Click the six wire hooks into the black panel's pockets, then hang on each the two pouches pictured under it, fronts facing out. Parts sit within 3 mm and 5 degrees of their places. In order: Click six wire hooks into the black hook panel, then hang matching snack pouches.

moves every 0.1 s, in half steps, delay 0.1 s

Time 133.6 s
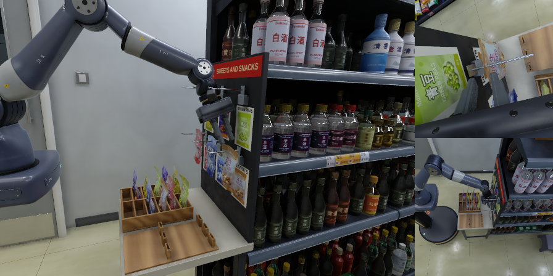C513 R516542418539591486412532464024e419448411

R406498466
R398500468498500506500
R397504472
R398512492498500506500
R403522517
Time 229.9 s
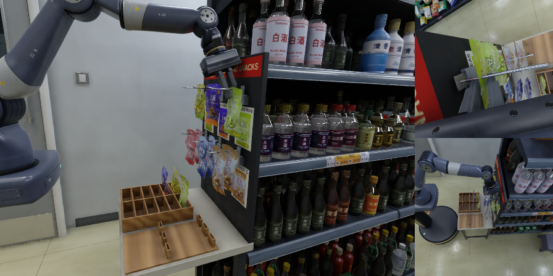C513 R522507418540591485412533465014e417446410

hold
hold
hold
hold
hold
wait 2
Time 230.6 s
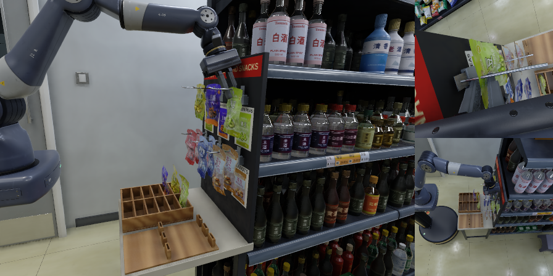C513 R522507418540591485412533465014e417446410

hold
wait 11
R498498499500500500505
R497498498
R492500497
R491492499
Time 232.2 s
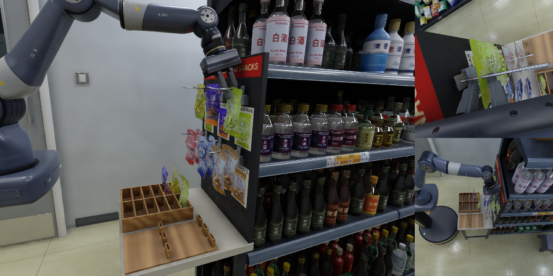C513 R522507418540591485412532465019e416446410

R492478501500500500504
R494466505
R494454508
R493454510
R494458508
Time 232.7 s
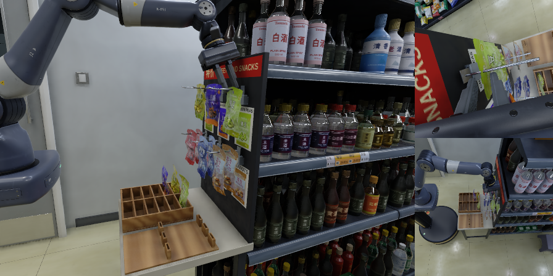C513 R521501419539591485412532465023e415445410

R497472505
R497488500500500500503
hold
hold
hold
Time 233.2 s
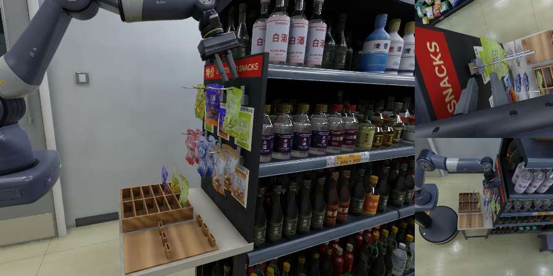C513 R520495421539591485412532465023e415445411

R498500499500500500503
hold
hold
R497500498500500500496
R497512493
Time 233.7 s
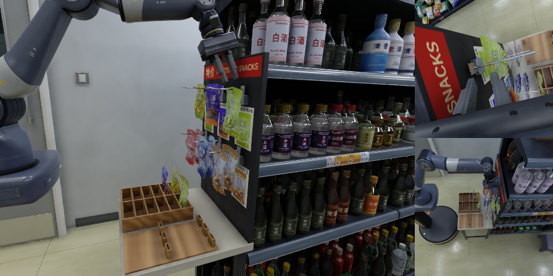C513 R520495421539591485412532465026e415445411

R500526490503500500500
R502536490
R502538490
R502540490
R502538490
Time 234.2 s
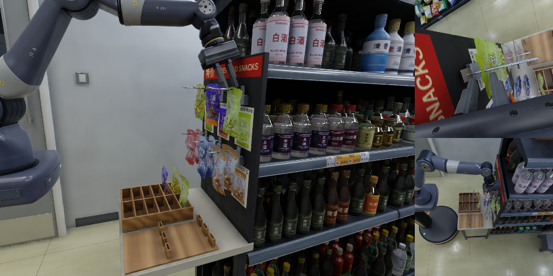C513 R521504419539591486412533465022e416445409

R503532492
R502526494
R498514496
hold
R498498499
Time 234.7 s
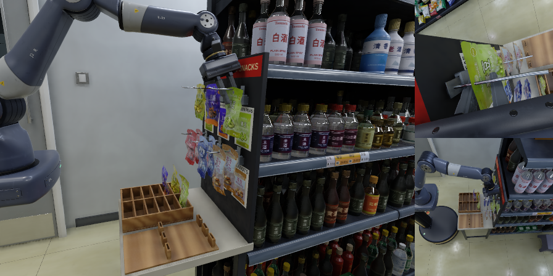C513 R522511417539591486412533465022e417446409

R498500499500500500478
hold
hold
hold
R497498498
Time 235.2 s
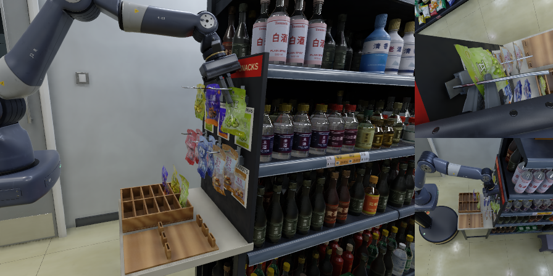C513 R522511417539591486412533465002e417446409

hold
hold
hold
hold
hold
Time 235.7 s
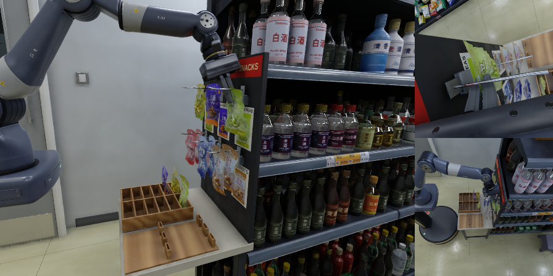C513 R522511417539591486412533465002e417446409

R480498493496500509500
R461500485492500519500
R454500482491500523500
R452500481492500526500
R451500483491500528500
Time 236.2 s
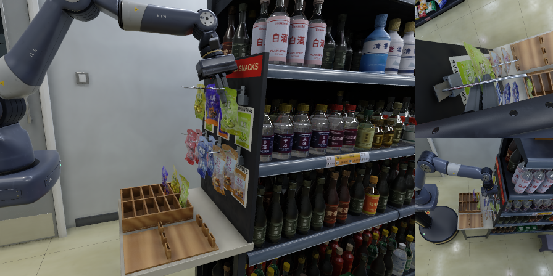C513 R515511414527594481409518463002e417446409

R454498482490500525500
R460496484493500517500
R468494487496500509500
R474492489498502506500
R477492491
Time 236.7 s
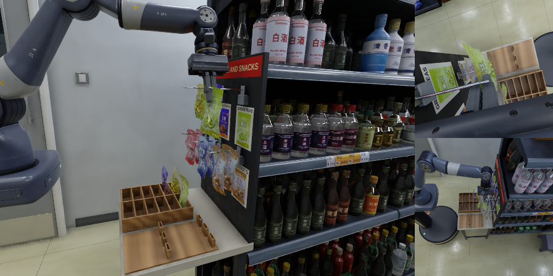C513 R505510410512596474407501463002e416445409

R480488493500500500500
R481484496
R484480499
R487480501
hold
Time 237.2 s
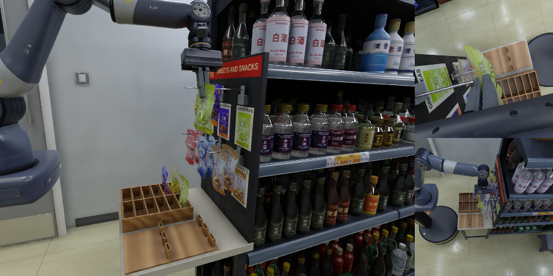C513 R500507409511596474407500463002e412442408

R497494500
hold
hold
hold
hold
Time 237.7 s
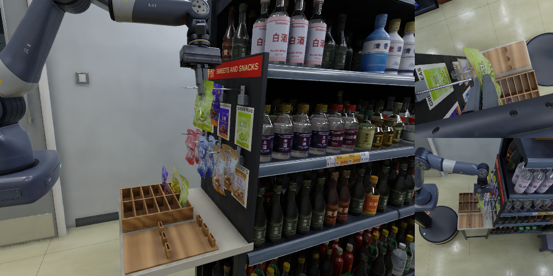C513 R500506409510596474407500463002e411441408

hold
hold
hold
hold
hold
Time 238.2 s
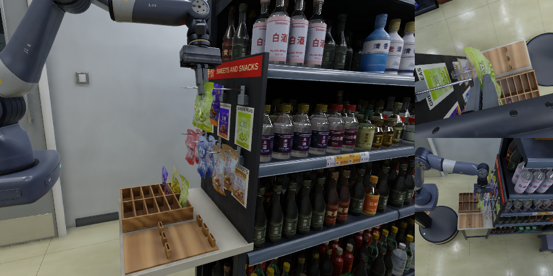C513 R500506409510596474407500463002e411441408

hold
hold
hold
hold
hold
